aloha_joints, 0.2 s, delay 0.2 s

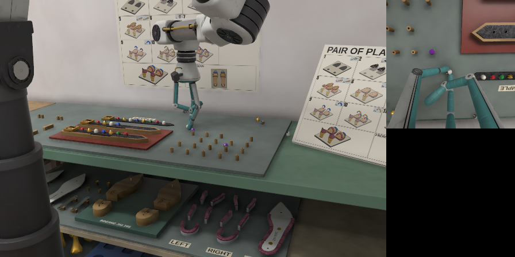R joints 49 30 -72 90 56 -85 -4, 566 -127 21, -1 2 -100, 51 86 1, 33, tips 0 -12 200, -38 -22 123, -11 7 200. Torso joints 511. Base. Camera -457 -575 361, 88 37 -30, 38 -93 -3
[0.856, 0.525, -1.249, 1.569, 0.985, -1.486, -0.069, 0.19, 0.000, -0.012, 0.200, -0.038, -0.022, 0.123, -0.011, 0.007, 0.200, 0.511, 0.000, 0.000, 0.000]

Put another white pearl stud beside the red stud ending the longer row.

[0.855, 0.524, -1.250, 1.565, 0.986, -1.483, -0.070, 0.18, 0.000, -0.013, 0.199, -0.038, -0.022, 0.123, -0.013, 0.008, 0.200, 0.511, 0.000, 0.000, 0.000]
